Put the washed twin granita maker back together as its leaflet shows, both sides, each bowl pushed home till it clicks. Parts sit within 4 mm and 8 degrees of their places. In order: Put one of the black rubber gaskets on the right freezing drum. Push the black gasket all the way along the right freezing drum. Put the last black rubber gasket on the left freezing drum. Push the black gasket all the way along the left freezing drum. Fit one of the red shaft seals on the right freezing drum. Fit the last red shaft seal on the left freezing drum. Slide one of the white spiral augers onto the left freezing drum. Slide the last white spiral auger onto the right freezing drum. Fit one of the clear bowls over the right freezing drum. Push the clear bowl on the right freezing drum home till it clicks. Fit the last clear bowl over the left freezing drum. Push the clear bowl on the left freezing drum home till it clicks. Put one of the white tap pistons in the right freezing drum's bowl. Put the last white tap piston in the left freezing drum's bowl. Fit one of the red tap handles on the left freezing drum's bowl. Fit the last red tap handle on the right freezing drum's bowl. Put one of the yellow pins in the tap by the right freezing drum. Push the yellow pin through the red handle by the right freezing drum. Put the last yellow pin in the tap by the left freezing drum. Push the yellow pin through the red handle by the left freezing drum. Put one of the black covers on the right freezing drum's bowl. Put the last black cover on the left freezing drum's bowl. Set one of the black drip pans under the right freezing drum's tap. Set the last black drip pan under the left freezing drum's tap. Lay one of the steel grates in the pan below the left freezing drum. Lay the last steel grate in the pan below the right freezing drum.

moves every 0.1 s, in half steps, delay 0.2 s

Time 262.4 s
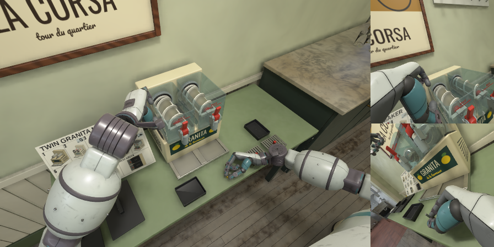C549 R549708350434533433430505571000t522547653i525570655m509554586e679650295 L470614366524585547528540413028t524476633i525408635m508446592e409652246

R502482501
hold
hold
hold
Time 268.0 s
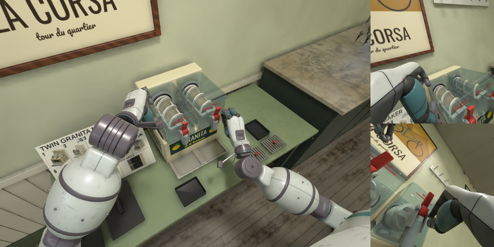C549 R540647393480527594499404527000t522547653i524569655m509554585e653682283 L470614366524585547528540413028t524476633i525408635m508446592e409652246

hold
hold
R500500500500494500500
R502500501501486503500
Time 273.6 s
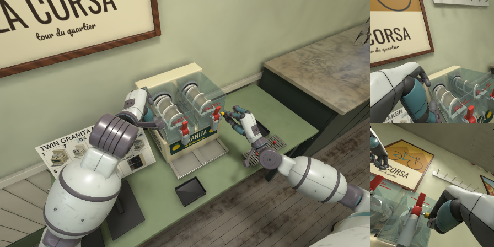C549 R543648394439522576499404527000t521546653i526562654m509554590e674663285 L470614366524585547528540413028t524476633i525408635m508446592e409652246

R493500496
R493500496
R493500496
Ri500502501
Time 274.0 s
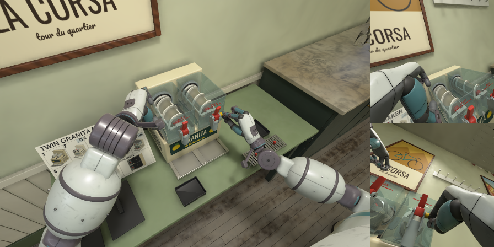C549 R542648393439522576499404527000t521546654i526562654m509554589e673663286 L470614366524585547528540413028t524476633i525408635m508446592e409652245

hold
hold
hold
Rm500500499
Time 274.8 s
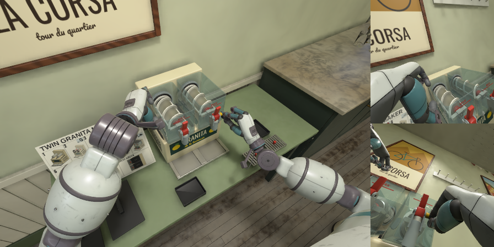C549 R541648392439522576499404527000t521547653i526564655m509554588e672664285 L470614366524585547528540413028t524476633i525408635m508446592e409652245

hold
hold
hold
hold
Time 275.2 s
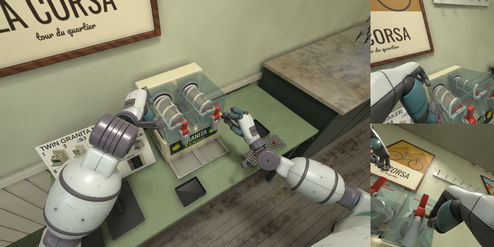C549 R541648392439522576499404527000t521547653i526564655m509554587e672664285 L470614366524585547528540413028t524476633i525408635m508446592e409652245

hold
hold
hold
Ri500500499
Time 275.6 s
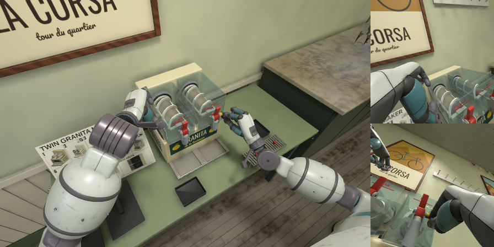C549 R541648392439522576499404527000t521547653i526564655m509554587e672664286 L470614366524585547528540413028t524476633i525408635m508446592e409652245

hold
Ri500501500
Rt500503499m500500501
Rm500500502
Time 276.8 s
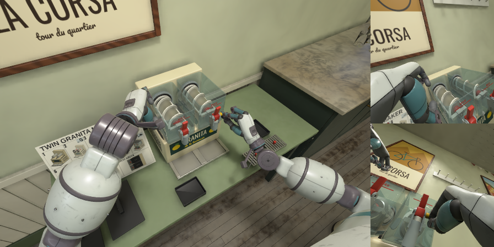C549 R541648392439522576499404527000t521546653i526563654m509554589e672664286 L470614366524585547528540413028t524476633i525408635m508446592e409652245

hold
hold
Rm500500499
hold
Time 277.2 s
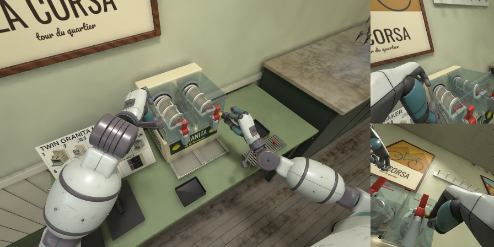C549 R541648392439522576499404527000t521546653i526563654m509554589e672664286 L470614366524585547528540413028t524476633i525408635m508446592e409652245

hold
hold
hold
hold
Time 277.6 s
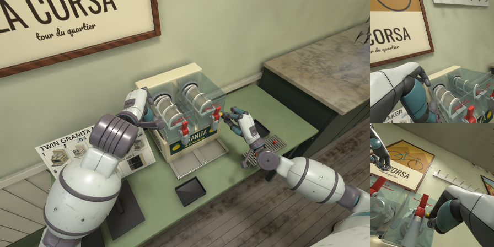C549 R541648392439522576499404527000t521546653i526563654m509554588e672664286 L470614366524585547528540413028t524476633i525408635m508446592e409652245

hold
hold
Ri500502500
hold
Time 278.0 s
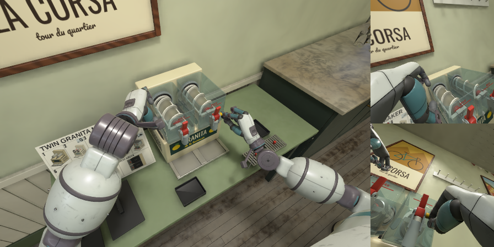C549 R541648392439522576499404527000t521546653i526563654m509554588e672664286 L470614366524585547528540413028t524476633i525408635m508446592e409652245

Rt500502498
Ri500503500
Rt501503499i501502500
Rm500500499
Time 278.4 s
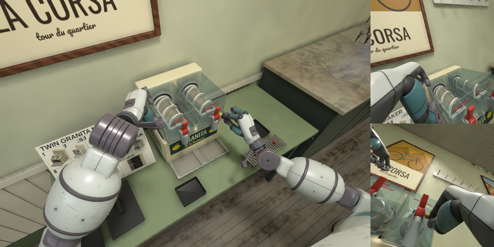C549 R541648392439522576499404527000t520546653i526562654m509554588e672664286 L470614366524585547528540413028t524476633i525408635m508446592e409652245

Rt500504499m500500498
Ri500502500
Lt500501503i499498504
Lt501508512i498488514
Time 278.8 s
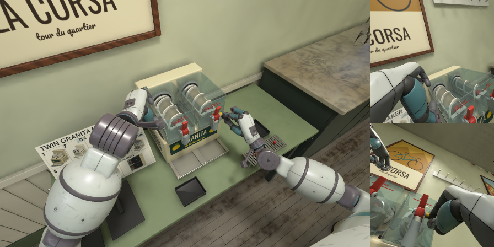C549 R541648392439522576499404527000t521546653i527562654m509554586e672664286 L470614366524585547528540413028t524476633i525408635m508446592e409652245

Lt500521519i497475518
Lt498532515i498473512
Lt500527506i500481504
Lt498514500
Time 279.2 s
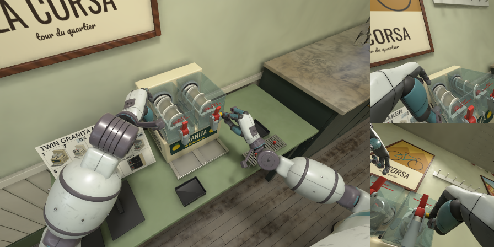C549 R541648392439522576499404527000t521546652i526562654m509554586e672664286 L470614366524585547528540413054t524491650i521387653m508446592e409652245

Lt498505499i500495499
Lt498503499i500497499
hold
hold
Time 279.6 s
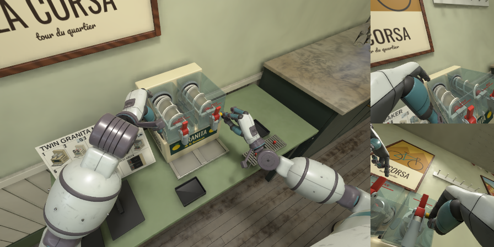C549 R541648392439522576499404527000t521546652i526562654m509554586e672664286 L470614366524585547528540413083t522512652i521372653m508446592e409652245

hold
hold
Rt500503499
hold
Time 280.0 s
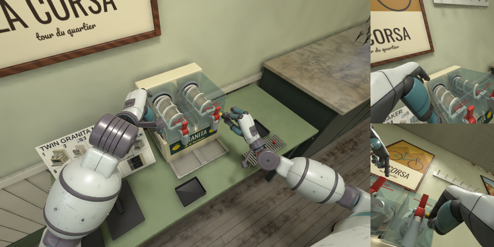C549 R541648392439522576499404527000t521546652i526562654m509554586e672664286 L470614366524585547528540413085t521514652i521371653m508446592e409652245

L498500499t500493502i500501501
R509498500 L484508488499500497500t500490501i500504501
R524496502 L465520473499502493500t500488501i500507501
R536490486t500501500i500506501m500500501 L444532457497502489500t500489500i500509501
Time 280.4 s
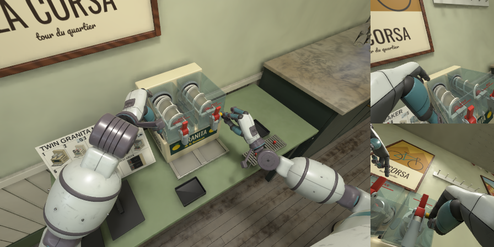C549 R541648392439522576499404527000t521546652i526562654m509554586e672664286 L470614366524585547528540413081t521510653i522372653m508446592e409652245

R542488462t500494500i499513502m500500504 L429540446496502486500t500490500i500510501
R540486454t500490500i499514501m500500506 L421544440495502484500t500489500i500510500
R532488459t500490500i498512500m500500506 L419548441495504484500t500489500i500510500
R518492476500500500500t501495500i498512499m500500503 L418548442495504484500t500489500i500510500
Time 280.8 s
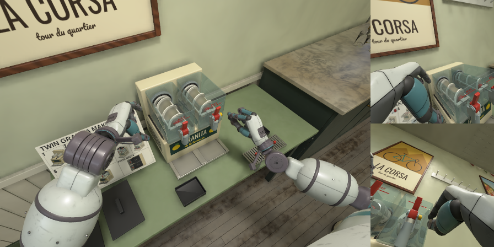C549 R548646389439522576499404527000t520545653i527564655m509554587e679657282 L459620358531584545530537412062t521497653i522382655m508446592e405656230

Ri498507500 L418550442494502483500t500489500i500510500
L419548443493502484500t500490500i500511500e478486389
Rt500501501 L419548443494504485500t500491500i500511500
L419550445495504484500t500492500i500510500
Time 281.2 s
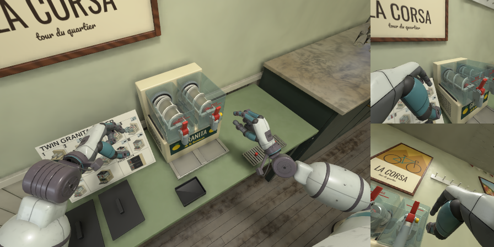C549 R553645383438523575498404527011t521536652i524580655m509554593e684653277 L441632343543580541532529410039t521482653i522397655m508446592e400657205

R501500498i500499499 L417552448495502484500t500492500i501510500
Rt500501500 L415556455494502485500t500491500i501511500
L415558459493502484500t500499500i500504500
L414562465493502484500t500497499i500505499m500500499
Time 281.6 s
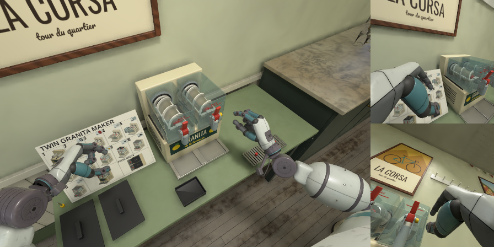C549 R553645383438522576498404527010t521537653i524579655m509554593e684653277 L423642331553576537533522408022t521471653i522411655m508446592e397653183

L412564469494502485500t500499500i500502500m500500501
L413566474496502486500t500497500i500504500
L412566480496502486500t500497500
L415570484494504485500t500497499i500503499m500499500
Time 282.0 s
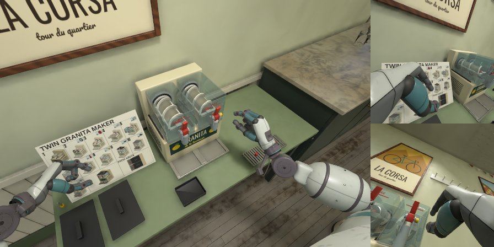C549 R553645383438522576498404527009t521537653i524579655m509554593e684653277 L405656324562571533533515407016t521468653i523416654m508446592e398652173

L413570488495502488500t500501500i500499500
L413570488495502488500t500501500i500499500
L415570489495502488500t500495499i500505499m500500498
L415570489495502488500t501489498i502511498m500501496
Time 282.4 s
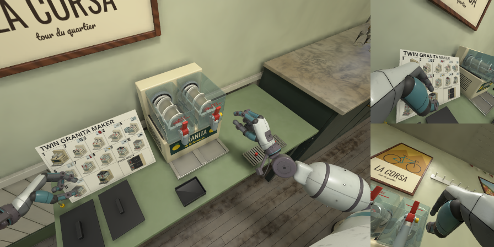C549 R553645383439522576498404527009t521537653i524579655m509554593e684653277 L389668320569566530533509406013t522466653i523419654m509445593e401656175

L415570489495502488500t501486497i502513497
L413572488495502488500t499505501i499495501m500500502
Rt500501500 L413572488494502490500t499508502i498491502
L416568490494502490500
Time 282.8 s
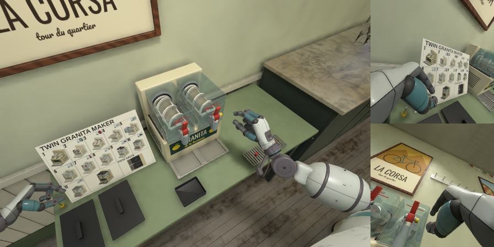C549 R553645383439522576498404527009t521537653i524579655m509554593e684653277 L369685317577558527531503405000t522455651i525429652m509446589e401659185

L421562490494502490500
L434554491495502493500
L450542495496502495500
L470524497
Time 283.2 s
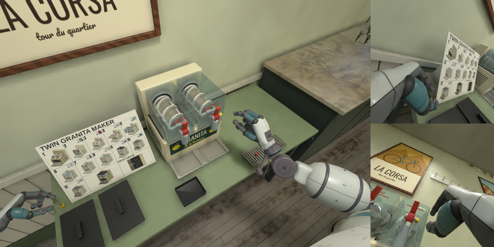C549 R553645383439522576498404527008t521538653i524579655m509554593e684653277 L352699314583551524529497404011t521464653i523419654m509446593e399657203

hold
L498500499496500503500
hold
hold
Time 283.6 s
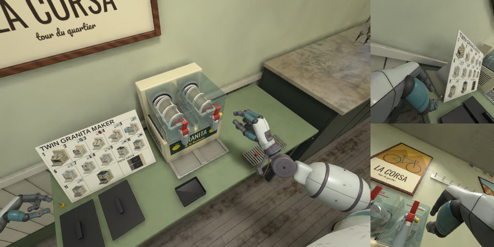C549 R553645383439522576498404527008t521538653i524579655m509554593e684653277 L347703313584550523529496404011t521465653i523419654m509446593e398652215

L508506502
L520514505497500501500
L528522507
L531524506
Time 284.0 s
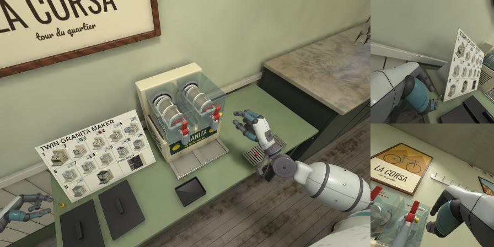C549 R553645383439522576498404527008t521538653i524579655m509554593e684653277 L348704314583550522529495404011t521465653i523419654m509446593e398653214

L527522506
L519518506
L511512504
hold
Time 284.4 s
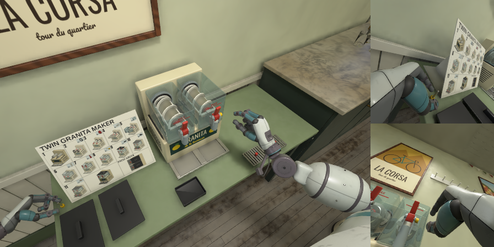C549 R553645383439522576498404527008t521538653i524579655m509554593e684653277 L354708315583551522529494404011t521465653i523419654m509446593e401657210

hold
Li500499500
Lt500496500i500502500
Li500503500
Lt500496500
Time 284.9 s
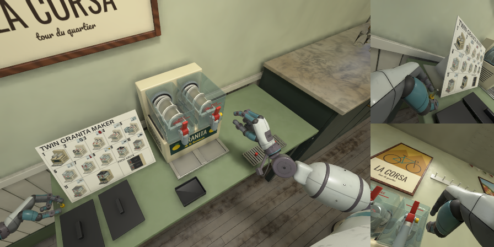C549 R553645383439522576498404527008t521538653i524579655m509554593e684653277 L355710315583551522529494404011t521464653i523419654m509446593e401659210

Lt500497500i500503500
Lt500497500i500503500
Lt500497500i500503500
Lt500497500i500503500
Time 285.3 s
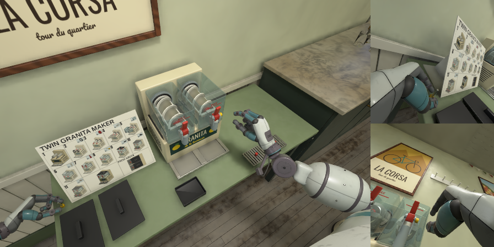C549 R553645383439522576498404527008t521538653i524579655m509554593e684653277 L355710315583551522529494404005t521460653i523423654m509446593e401659210

Lt500497500i501503500
Lt500497500i501503500
Lt499497500i500503500
Lt500497500i500503500
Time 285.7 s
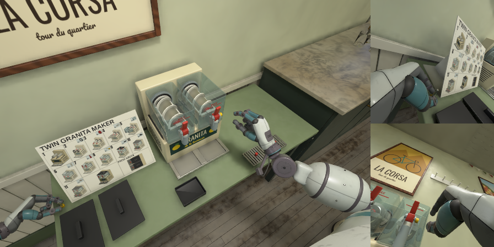C549 R553645383439522576498404527008t521538653i524579655m509554593e684653277 L355710315583551522529494404000t522456653i524426655m509446593e401659210

Lt500496500i500503500
Li500504500
Lt500501500i500501500
Lt500497499i500503499m500500499
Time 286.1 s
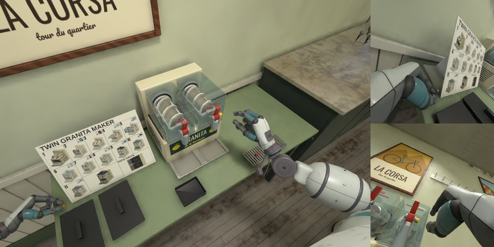C549 R553645383439522576498404527008t521538653i524579655m509554593e684653277 L355710315583551522529494404000t521453653i524429655m509446593e401659210

Lt501495498i501504498m500501496
Lt501493498i501505498
Lm500500496
Lt500495499m500500496
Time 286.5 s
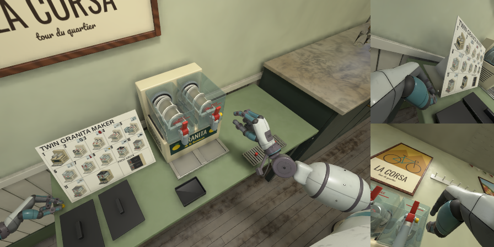C549 R553645383439522576498404527008t521538653i524579655m509554593e684653277 L355710315583551522529494404000t522452653i525431654m509446590e401659210

Lm500500496
L500494500m500500496
L500486500
L500482500m500499497
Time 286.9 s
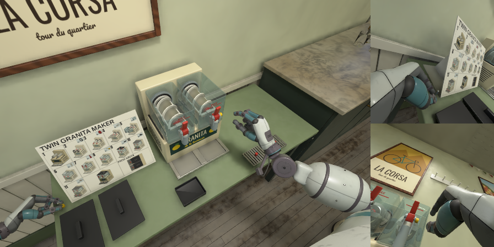C549 R553645383439522576498404527008t521538653i524579655m509554593e684653277 L355709315583551522529494404000t521451653i525431654m509446585e401659210

L500482500e493494487
L500478500
L498470499
L500476500
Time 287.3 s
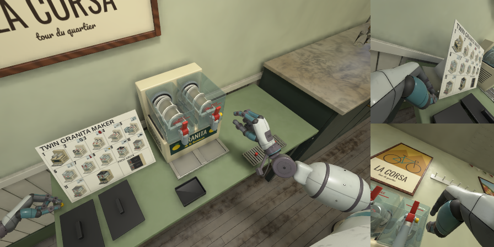C549 R553645383439522576498404527008t521538653i524579655m509554593e684653277 L355706315583551522529494404000t521451653i525431654m509445582e401658208

L500490500
hold
hold
L499512502499500497500
L498524503500500496500
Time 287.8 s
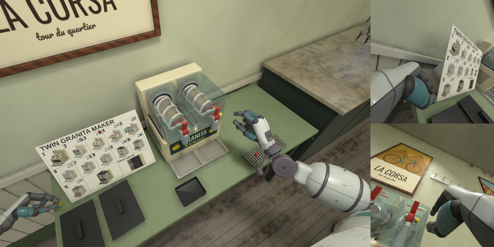C549 R553645383439522576498404527008t521538653i524579655m509554593e684653277 L355702315583551522529494404000t521451653i525431654m509445582e400657206

L498530503498500495500
L498528503498500495500
L499522502
R500500500 L500514500t501497499i500503499m500500499
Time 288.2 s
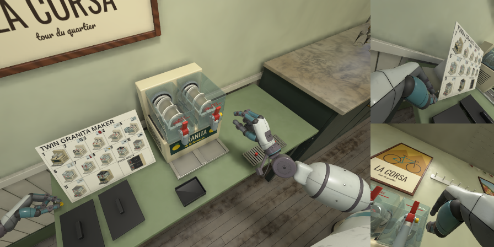C549 R553645383439522576498404527008t521538653i524579655m509554593e684653277 L355706316585548522529493405000t521451653i525431654m509445582e400657210

L500506500t500499500i500501500m500500499
Lt500501500i500499500m500500501
Lm500500501
L498500499t500501500i500499500
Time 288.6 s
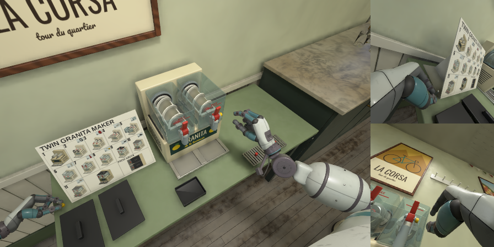C549 R553645383439522576498404527008t521538653i524579655m509554593e684653277 L355709316585547522529492404000t521452653i524430655m509445581e401657213

Lt500501500i500499500
Lt500503500i500497500
Lt500508500i499493500m500500503
Lt501511500i499490500
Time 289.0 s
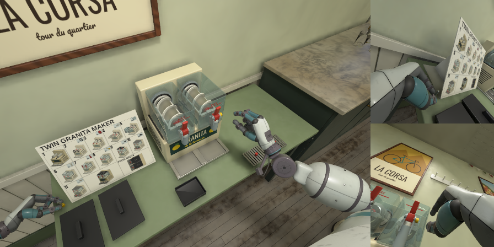C549 R553645383439522576498404527008t521538653i524579655m509554593e684653277 L354709316585547522529492404000t521453653i524429655m509445582e401657213

Li499493500
Lm500500503
hold
Lm500500503
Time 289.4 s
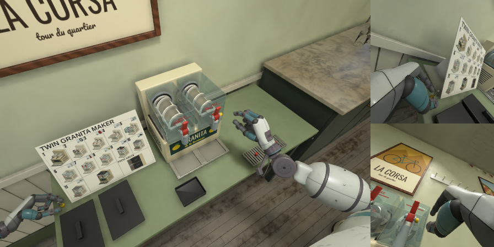C549 R553645383439522576498404527008t521538653i524579655m509554593e684653277 L354709316585547522529492404008t521462653i524421654m509445585e401657213

Lm500500503
hold
Lm500500503
Lm500500503
hold
Lm500500502
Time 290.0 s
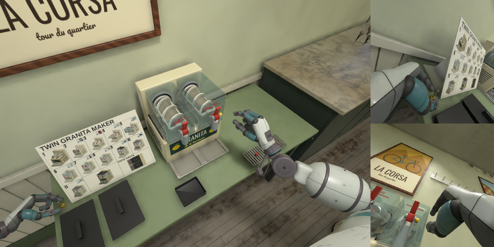C549 R553645383439522576498404527008t521538653i524579655m509554593e684653277 L354709316585547522529492404012t522465653i523419655m509445591e401657213

hold
L503500499501500503500
hold
L505500498502500505500
L504500500502500505500
hold
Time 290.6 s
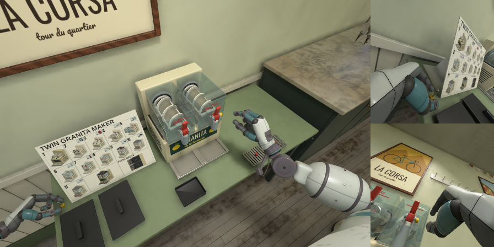C549 R553645383439522576498404527008t521538653i524579655m509554593e684653277 L355710316585548522529493404012t522465653i523419655m509445593e401658212

hold
hold
Lt500499500
Lt500495500i500504500
hold
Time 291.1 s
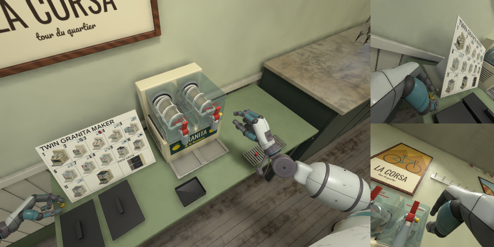C549 R553645383439522576498404527008t521538653i524579655m509554593e684653277 L355710316584550522529494404012t522465653i523419655m509445593e401658210

Lt499496500i500504500
Lt499496500i500504500
Lt500496500i501504500
Lt500496500i500504500
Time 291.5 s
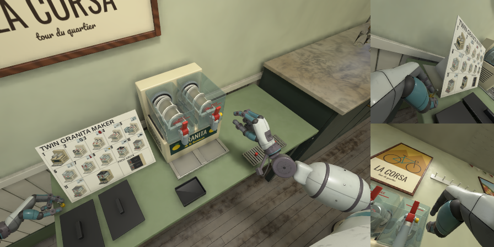C549 R553645383439522576498404527008t521538653i524579655m509554593e684653277 L355710316584550522529494404005t521460653i524423655m509445593e401658210

Lt500496500i500504500
Lt500496500i500504500
Lt500496500i500504500
Lt500496500i501504500
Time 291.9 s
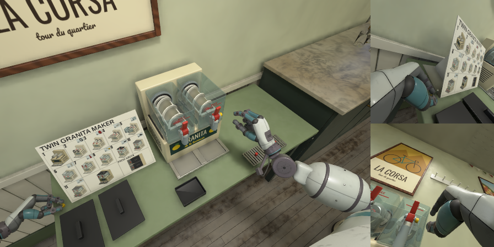C549 R553645383439522576498404527008t521538653i524579655m509554593e684653277 L355710316584550522529494404000t521455653i524428655m509445593e401658210

Lt500499499i500502499
Lt501495498i501505498m500500497
Lm500501496
Lt501494498m500501496
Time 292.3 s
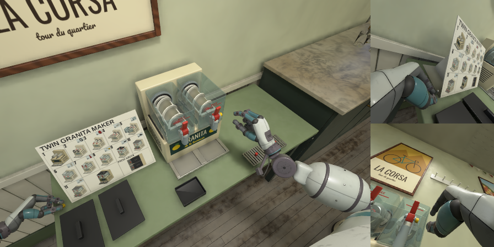C549 R553645383439522576498404527008t521538653i524579655m509554593e684653277 L355710316584550522529494404000t521453654i524430655m509445593e401658210

Lm500500496
Lt500495499m500500496
Lm500500496
hold
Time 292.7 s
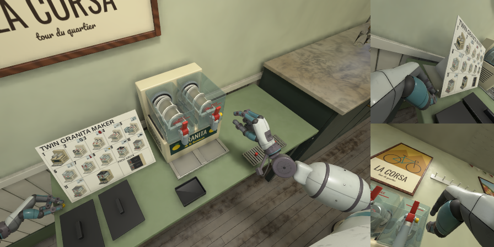C549 R553645383439522576498404527008t521538653i524579655m509554593e684653277 L355710316584550522529494404000t522452653i525431655m509446588e401658210

L500492500i501505499m500500496
L500486500
L500482500
L500480500t501495498i500506498m500499499
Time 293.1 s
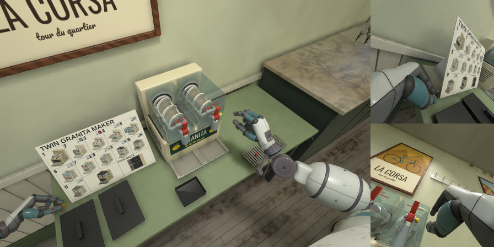C549 R553645383439522576498404527008t521538653i524579655m509554593e684653277 L355709316584550522529494404000t521452653i525430655m509446583e401658210

L500474500
L500472500
L500480500
hold
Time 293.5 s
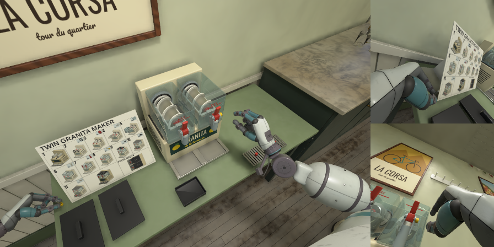C549 R553645383439522576498404527008t521538653i524579655m509554593e684653277 L355704316583551522529494404000t521452653i524431655m509445581e401658208

hold
hold
L500476500
L503448499
